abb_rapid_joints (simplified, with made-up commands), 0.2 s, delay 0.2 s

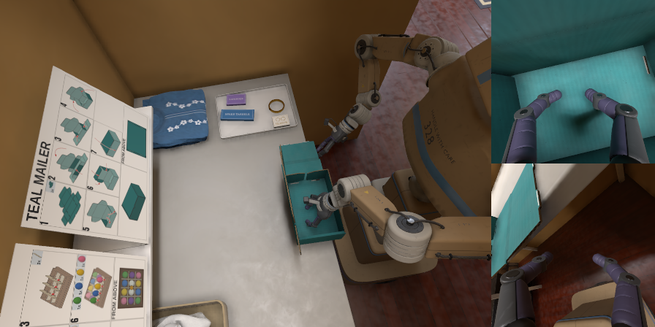R joints 32 58 -106 115 39 -36 -163, 339 -261 737, 70 25 -66, -32 -72 -61, 63, tips 0 -40 146, 0 40 147. L joints 92 -4 -118 81 -55 -17 -107, 462 29 819, 39 -9 -92, -21 -98 1, 37, tips 0 27 145, 0 -26 146. Torso joints 490. Base. Camera 648 360 1942, 1 -46 -89, -99 14 -9
T_ROB_R: MoveAbsJ [32.2,58.5,-106.2,114.8,39.4,-35.9,-163.0], v10, fine, tool0;
T_ROB_R: g_MoveTo 63.3;
T_ROB_R: Set_thumb [0.0,-40.2,145.8];
T_ROB_R: Set_index [0.0,39.7,146.6];
T_ROB_L: MoveAbsJ [91.9,-3.9,-118.0,80.5,-54.7,-17.3,-107.4], v10, fine, tool0;
T_ROB_L: g_MoveTo 36.6;
T_ROB_L: Set_thumb [0.0,27.2,145.4];
T_ROB_L: Set_index [0.0,-26.0,146.0];
Set_torso [490.4];
Set_base [0.0,0.0,0.0];

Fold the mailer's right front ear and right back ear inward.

T_ROB_R: MoveAbsJ [34.7,58.3,-105.0,113.4,34.4,-36.4,-159.2], v50, fine, tool0;
T_ROB_R: g_MoveTo 63.6;
T_ROB_R: Set_thumb [0.0,-40.1,145.8];
T_ROB_R: Set_index [0.0,39.9,146.6];
T_ROB_L: MoveAbsJ [90.4,-3.0,-118.8,80.0,-53.0,-17.2,-108.6], v50, fine, tool0;
T_ROB_L: g_MoveTo 64.7;
T_ROB_L: Set_thumb [0.0,27.6,146.0];
T_ROB_L: Set_index [0.0,-53.4,150.1];
Set_base [0.0,-0.1,0.0];
